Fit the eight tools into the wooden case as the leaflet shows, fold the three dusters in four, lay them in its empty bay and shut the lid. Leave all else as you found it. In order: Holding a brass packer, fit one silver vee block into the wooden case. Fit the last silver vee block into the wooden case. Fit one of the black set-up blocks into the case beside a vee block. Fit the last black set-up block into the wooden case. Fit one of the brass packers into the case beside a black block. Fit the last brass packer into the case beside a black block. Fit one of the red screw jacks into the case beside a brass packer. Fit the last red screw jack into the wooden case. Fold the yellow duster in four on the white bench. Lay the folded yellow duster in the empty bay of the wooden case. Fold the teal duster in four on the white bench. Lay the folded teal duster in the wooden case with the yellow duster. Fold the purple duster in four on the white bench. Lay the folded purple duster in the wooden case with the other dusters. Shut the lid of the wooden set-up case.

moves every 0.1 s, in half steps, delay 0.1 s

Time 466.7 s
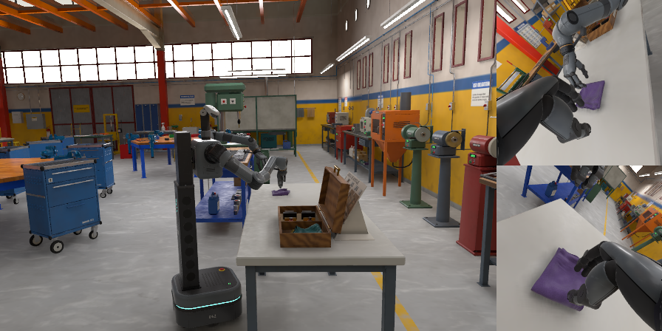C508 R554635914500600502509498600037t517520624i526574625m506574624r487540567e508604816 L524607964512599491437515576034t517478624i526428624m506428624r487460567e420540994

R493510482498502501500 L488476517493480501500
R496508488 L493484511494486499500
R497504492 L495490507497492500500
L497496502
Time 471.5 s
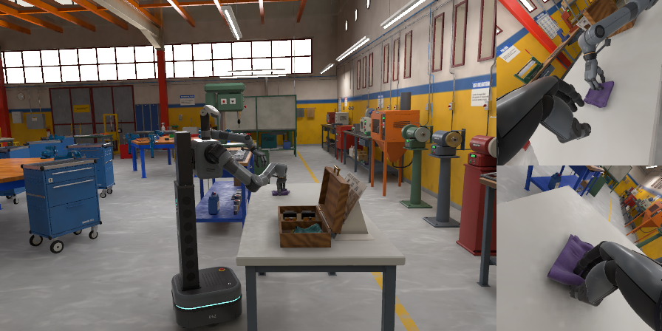C508 R553648912500600498510502599019t517530623i525566624m506566623r487541566e505607815 L522603967513598488428518568034t517478624i526428624m506428624r487460567e414538993

R501502502t502520493i499489497m500490497r500500497
Rt501513495i499492497m500492497r500500497
R500498503t501510496i499493498m500495498r500500497
Ri499492498m500495498r500500497
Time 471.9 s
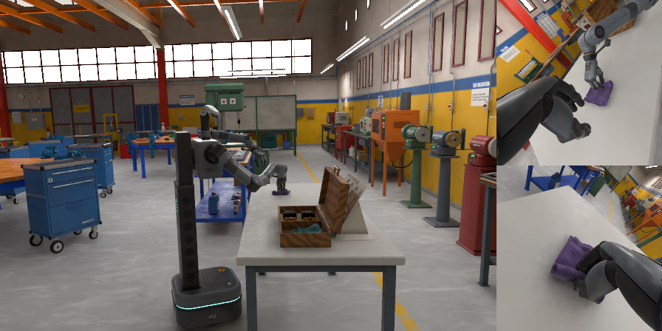C508 R553648913500600497510503599000t518543619i525560623m506558622r487541562e505607816 L522603967513598488428517568034t517478624i526428624m506428624r487460567e414538993

R501500502t502512496i499491498m500494499r500500497
R501500502m500493498
R500500503t502514495i499490497m500493498r500501497
Rt502515494i499489497m500492497
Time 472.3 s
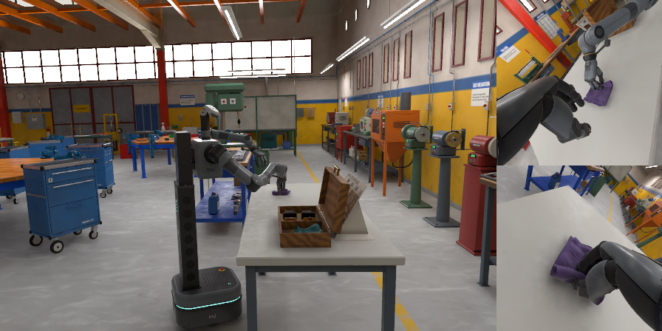C508 R553648913500600497510503599000t518542620i525559623m506557622r487541559e505607816 L522603967513598488428517568034t517478624i526428624m506428624r487460567e414538993

R501500502t502516493
R501500502i499489496m500492497r500501499
Rt502517493i499488496m500492497
R500500503
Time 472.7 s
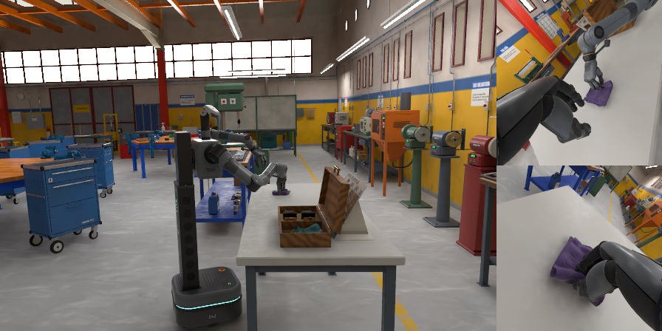C508 R553648913500600497510503599000t517542621i525558624m506556623r487542557e505607817 L522603967513598488428518568034t517478624i526428624m506428624r487460567e414538993

Rm500492496
Rt503518492m500491496
hold
Ri499488495
Rt503519492
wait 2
R500498500
R500492500
R500482500
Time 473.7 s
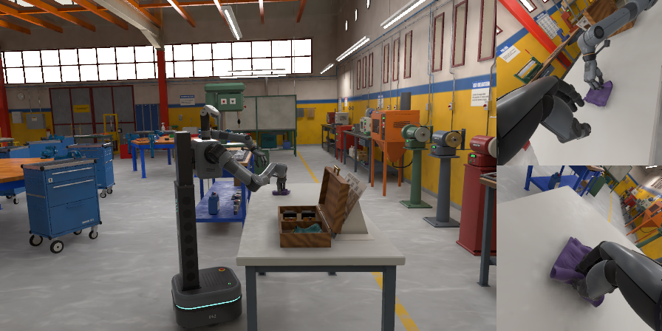C508 R553648914500600497510503599000t517542621i524558624m506556623r486543556e505607817 L522603967513598488428517568034t517478624i526428624m506428624r487460567e414538993

R499474498502500499500
R499472498
R500472500503500500500
R500470500
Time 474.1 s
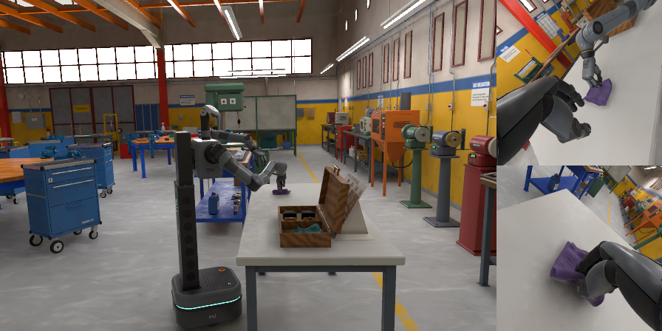C508 R553643914500600498510502599000t517542621i524558624m506556623r486543556e506606816 L522603967513598488428518568034t517478624i526428624m506428624r487460567e414538993

R500470500
R498470501
R498472501
R500480500502500499500
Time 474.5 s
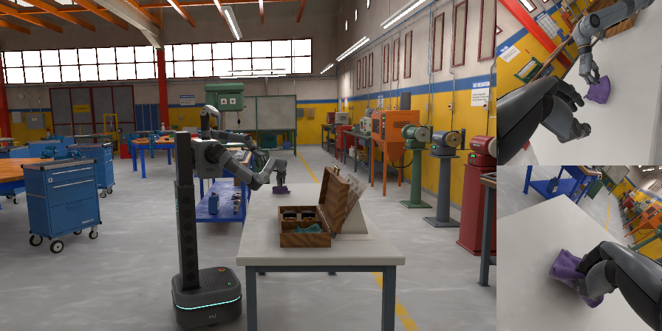C508 R553637914500600499510501600000t517542621i524558624m506556623r486543556e507605816 L522603967513598488428517568034t517478624i526428624m506428624r487460567e414538993

R502488499
R500494500
hold
hold
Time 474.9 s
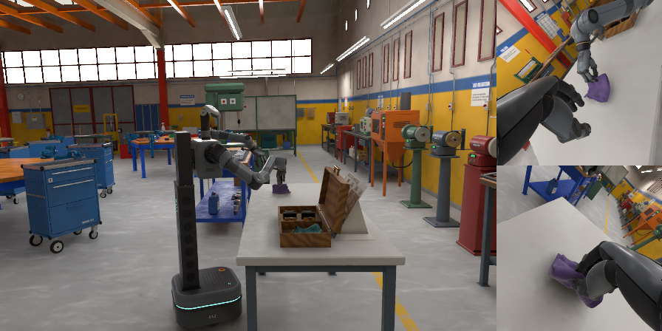C508 R554634914500600500510500600000t517542621i524558624m506556623r486543556e508604816 L522603967513598488428517568034t517478624i526428624m506428624r487460567e414538993

R499500498
hold
R500496500
R500490500
R500480500501500502500
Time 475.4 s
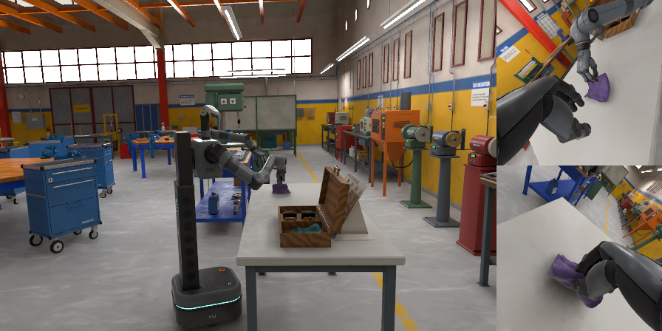C508 R553633914500600500510500600000t517542621i524558624m506556623r486543556e508604816 L522603967513598488428517568034t517478624i526428624m506428624r487460567e414538993

R501470502
R500460503
R500454503502502499500
R500452500
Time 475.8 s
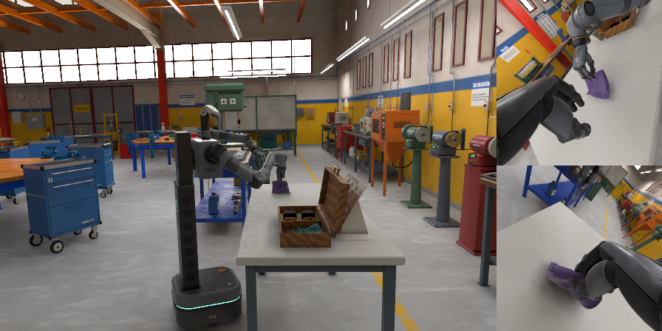C508 R553626914500600501510499599000t517542621i524558624m506556623r486543556e509602816 L522603967513598488428517568034t517478624i526428624m506428624r487460567e414538993

R499450498500502500500
R499450493501502502500
R498450488503504500500
R496452483502504499500
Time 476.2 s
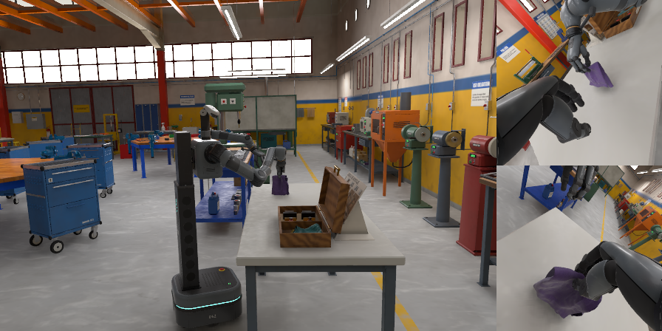C508 R553616914500600502512498599000t517542621i524558624m506556623r486543556e511599816 L522603967513598488428518568034t517478624i526428624m506428624r487460567e414538993

R497454477500504500500
R498454476500506500500
R500454474500506500500
R497458474500504500500
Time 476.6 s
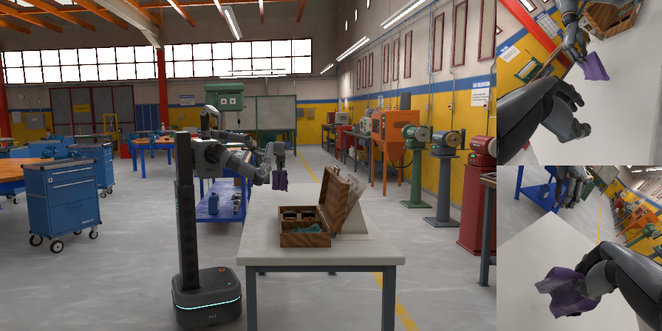C508 R553605909501600503516497599000t517542621i524558624m506556623r486543556e513597814 L522603967513598488428518568034t517478624i526428624m506428624r487460567e414538993

R497460474501504502500
R498464478501504502500
R499470483500504500500
R498480488500502500500
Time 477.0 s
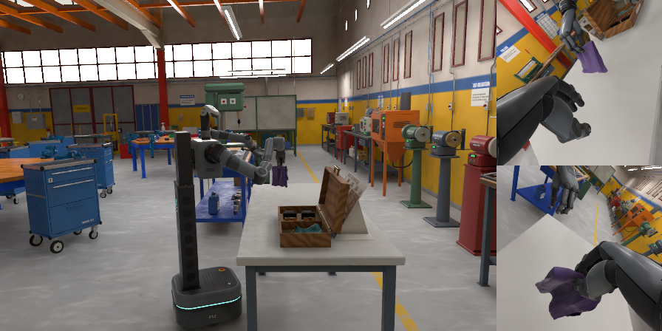C508 R553597904500600503519497598000t517542621i524558624m506556623r486543556e514595811 L522603967513598488428518568034t517478624i526428624m506428624r487460567e414538993

R499488493
R500494497
hold
hold
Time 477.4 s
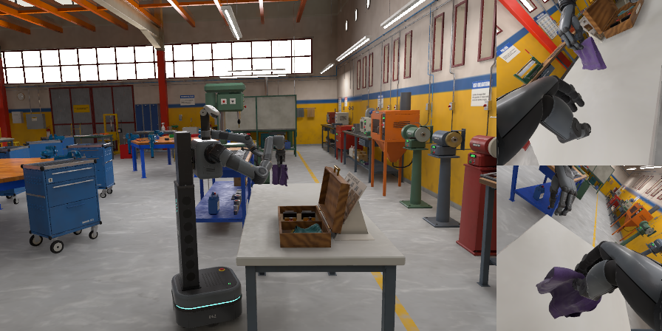C508 R553595903500600503520497598000t517542621i524558624m506556623r486543556e514594810 L522603967513598488428517568034t517478624i526428624m506428624r487460567e414538993

hold
hold
B502500496
B509500484
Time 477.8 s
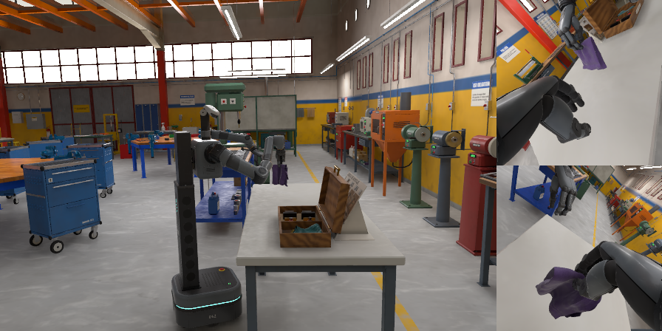C508 R553595903500600503520497598000t517542621i524558624m506556623r486543556e514594810 L522603967513598488429518568034t517478624i526428624m506428624r487460567e414538993

B518499467
R508504497 B527499450
L512504496 B533498439
R506502495 B538498433
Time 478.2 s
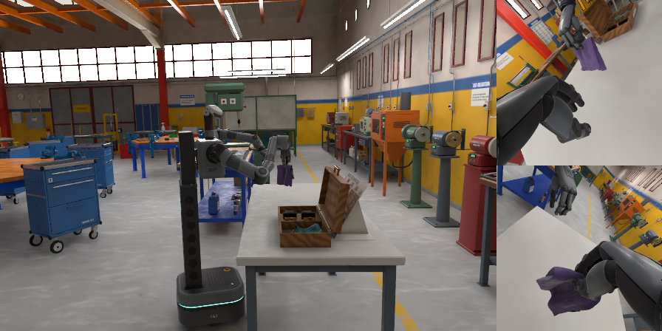C508 R564595890501600503530497595000t517542621i524558624m506556623r486543556e516594803 L540603957512598487436518575034t517478624i526428624m506428624r487460567e432538995

R502500496500502500500 L502500496500502500500 B539497431
R498498497 B537498435
B532498442
R496498501t503519492 B526499455
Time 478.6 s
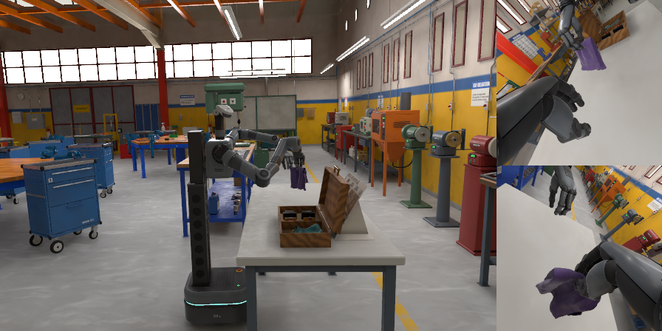C508 R583595862501600503549497587000t517542621i524558624m506556623r486543556e517594787 L573603933508598484453518587034t517478624i526428624m506428624r487460567e474538992

L494496502 B518499469
Rm500491496 B508499486
R495496507i499487496 L492496506500498500500
hold
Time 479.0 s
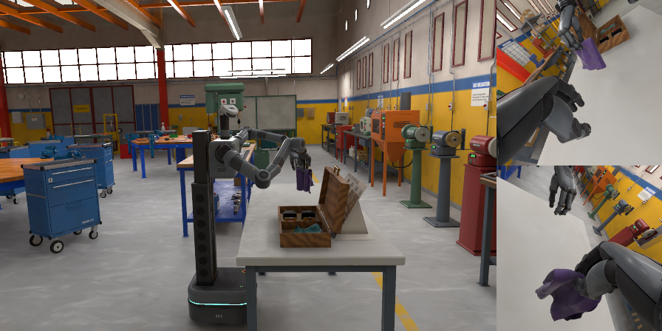C508 R588595850501600503556497583000t517542622i524558624m506556623r486543556e517594779 L584603921507599484460517590034t517478624i526428624m506428624r487460567e494538987

Ri499487495m500490495 L497498502
Rt503520491i499487495
hold
Ri499487495
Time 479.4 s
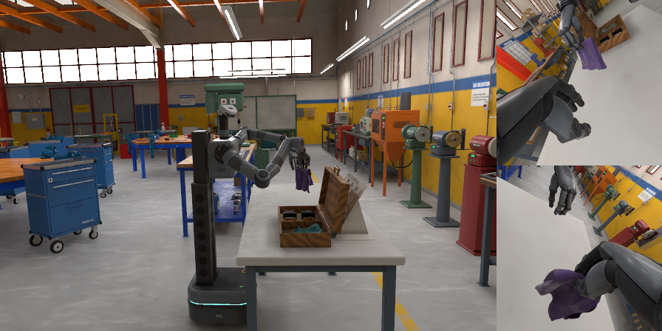C508 R588595851502600503556497583000t517542622i524557624m506555623r486543556e517594780 L583603922507598484459517590034t517478624i526428624m506428624r487460567e494538987

hold
hold
hold
B500500500
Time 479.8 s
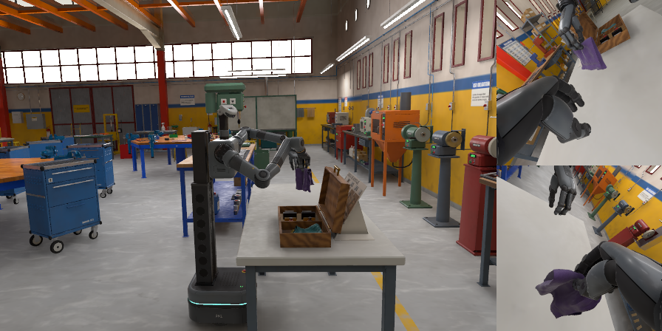C508 R588595851502600503556497583000t517542622i524557625m506555623r486543556e517594780 L583603922507598484459517590034t517478624i526428624m506428624r487460567e494538987

hold
R495498494
R492498486500502500500
R486498470502506499500
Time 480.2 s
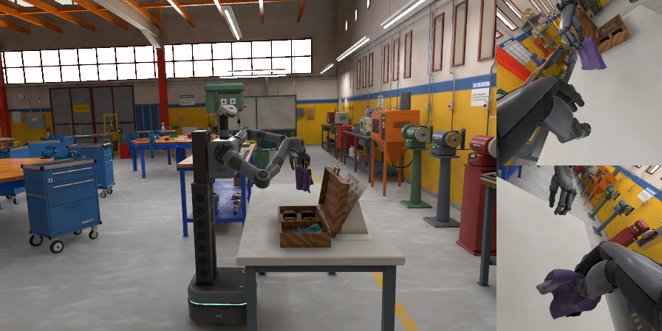C508 R587595850502600503556497583000t517542622i524557625m506555623r486543556e517594779 L583603922507598484459517590034t517478624i526428624m506428624r487460567e494538987

R478496453502508499500
R469492438502510499500
R462492423502514499500
R457492414502516499500
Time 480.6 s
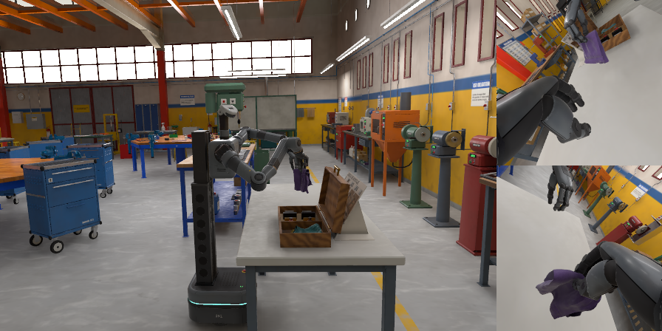C508 R582594839503600504562495579000t517542622i524557625m506555623r486543556e511596773 L583603922507598484459517590034t517478624i526428624m506428624r487460567e494538987

R456490410502516499500
R456490410502516499500
R458492408502516499500
R464494406503516498500
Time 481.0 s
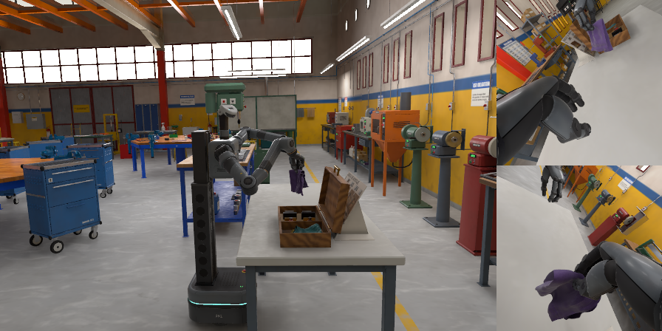C508 R573592820506600505571492570000t517542622i524557625m506555623r486543556e497600762 L583603922507598484459517590034t517478624i526428624m506428624r487460567e494538987

R470494404503518498500e436516477
R477494403503520498500
R483496401502522496500
R484496400502522496500
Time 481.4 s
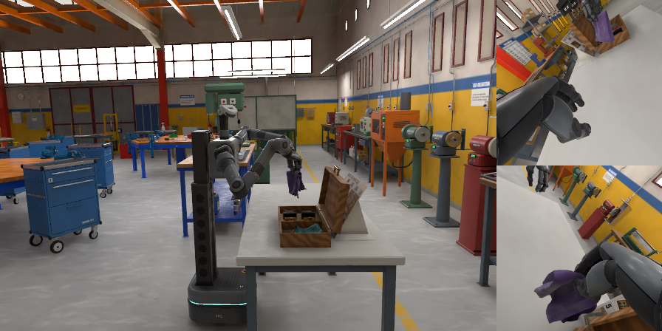C508 R567590799509599507580488559000t516542622i524557624m506555623r486543556e483603756 L583603922507598484459517590034t517478624i526428624m506428624r487460567e494538987

R486498399502522496500
R489498399502522496500
R491498399502522496500
R491496399502524496500
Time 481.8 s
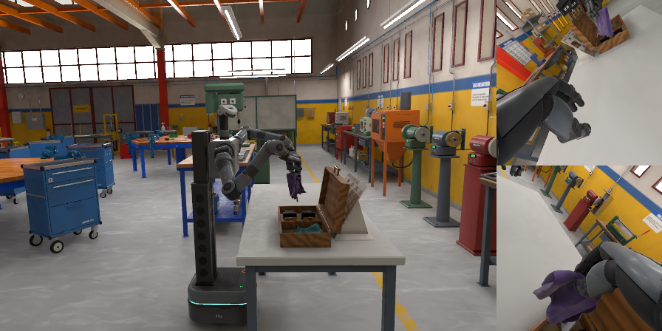C508 R564590777514599507588484545000t516542622i524557624m506555623r486543556e472605754 L583603922507598484459517590034t517478624i526428624m506428624r487460567e494538987

R490498401502524496500
R490498401502522496500
R492498404501520494500e488504502
R496498406501518494500
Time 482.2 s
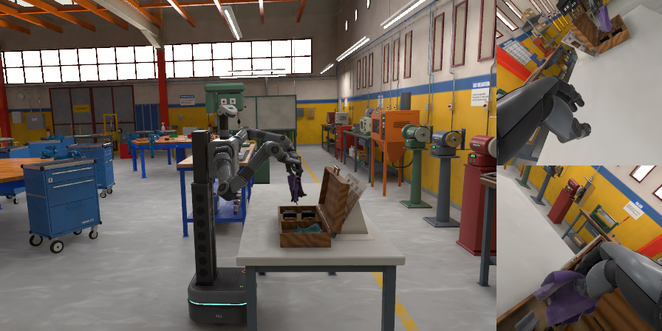C508 R562589755518598506594481529000t516542622i524557624m506555623r486543556e466605754 L583603922507598484459517590034t517478624i526428624m506428624r487460567e494538987

R500500410501518494500
R505500414499516496500
R508500417499514496500
R510500416501512494500
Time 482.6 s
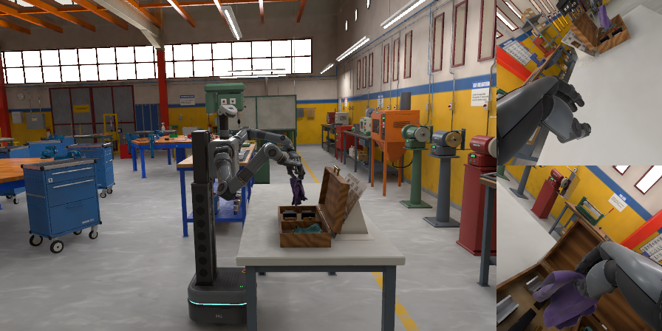C508 R562590736522597504596477518000t516542622i524557624m506555623r486543556e465604753 L583603922507598484459517590034t517478624i526428624m506428624r487460567e494538987

R511502417501512494500
R509502418499512496500
R509500418499512496500
R510500420501512494500
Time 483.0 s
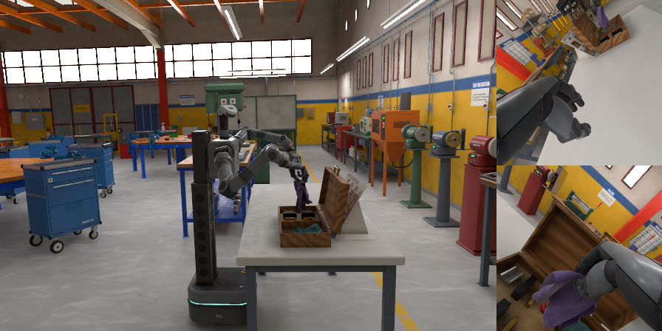C508 R565590718526597503596474509000t516542622i524557624m506555623r486543556e468601751 L583603922507598484459517590034t517478624i526428624m506428624r487460567e494538987

R510502420499512493500
R510504423499512496500
R512502429499510496500
R511504437499508496500
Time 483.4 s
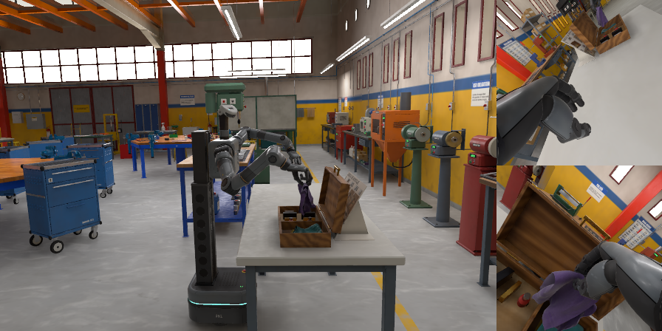C508 R567591701529596501596471501000t516542622i524557624m506555623r486543556e472596749 L583603922507598484459517590034t517478624i526428624m506428624r487460567e494538987

R512504444499508496500
R511506450499508496500
R512508454498506497500
R512508457499506498500
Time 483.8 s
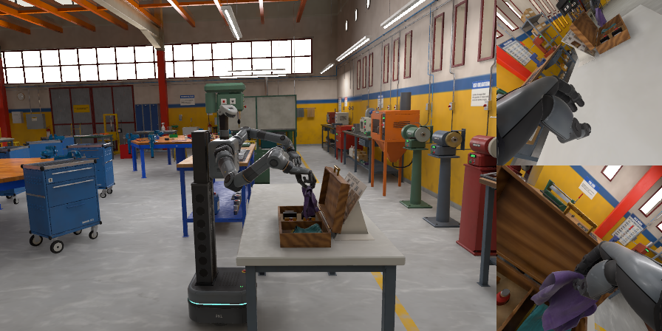C508 R570593688532595499595468496000t516542622i524557624m506555623r486543556e477590747 L583603922507598484459517590034t517478624i526428624m506428624r487460567e494538987

R510506458500506497500
R510506464
R508506471499504498500
R505502478
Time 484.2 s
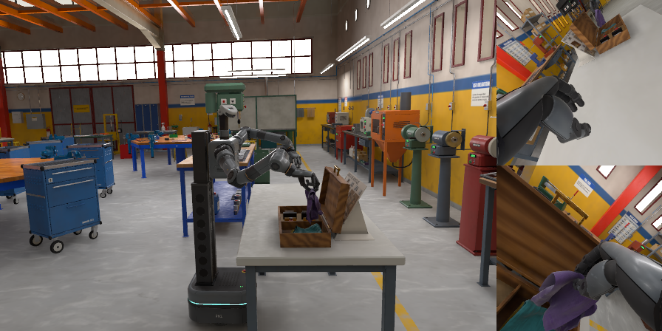C508 R572594681533594499594467494000t516542622i524557624m506555623r486543556e481586746 L583603922507598484459517590034t517478624i526428624m506428624r487460567e494538987

R504502486499502498500
R502500493
hold
hold
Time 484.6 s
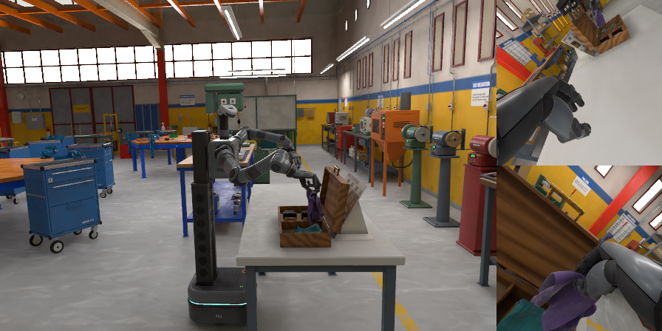C508 R573595678534594498594466492000t516542622i524557624m506555623r486543556e483583746 L583603922507598484459517590034t517478624i526428624m506428624r487460567e494538987

hold
hold
hold
hold
